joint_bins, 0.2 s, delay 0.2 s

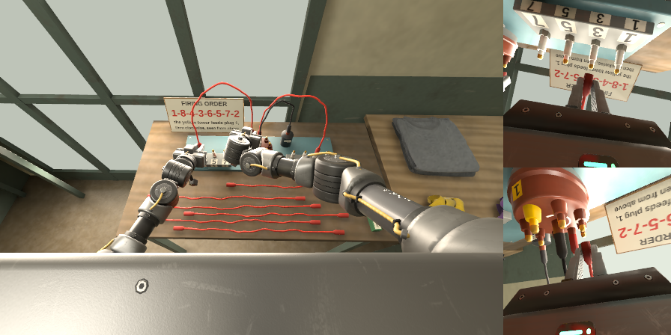R joints 47 -4 -90 55 21 -72 81, 662 0 148, 79 -23 -58, 28 96 0, 16. L joints 7 13 -23 88 4 -32 17, 613 210 121, 85 -12 -50, 15 99 0, 16. Torso joints 919. Base. Head 0 60. Camera 118 0 818, 50 0 -87, 0 -100 0

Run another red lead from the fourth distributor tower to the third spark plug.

128 128 128 127 128 128 128 0 128 128 128 128 128 128 128 0 128 128 128 128 128 128
